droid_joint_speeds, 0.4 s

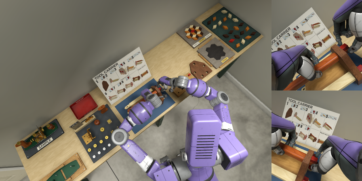R joints 100 33 -54 98 63 -77 46, 592 -45 164, -8 31 -95, 97 24 0, 15, tips 15 26 124, 15 68 126, 6 44 68, -10 40 63. L joints 125 32 -88 105 61 -89 82, 563 66 156, -4 -1 -100, -99 -16 4, 18, tips 17 -34 125, 22 -67 125, 3 -67 124, -10 -40 66. Torso joints 385. Base. Camera 185 222 1349, 36 -7 -93, -38 -92 -8

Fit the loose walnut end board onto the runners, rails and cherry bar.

[0.03, 0.02, 0.03, -0.02, 0.04, -0.03, -0.03, 0.85, 0.000, 0.000, 0.000, 0.000, 0.000, 0.000, 0.000, 0.000, 0.009, 0.000, 0.000, 0.003, -0.04, 0.06, 0.02, 0.04, -0.02, 0.06, 0.03, 0.97, 0.000, 0.000, 0.000, 0.000, 0.000, 0.000, 0.000, 0.000, 0.000, 0.000, 0.000, 0.000, 0.000, 0.000, 0.000, 0.000]
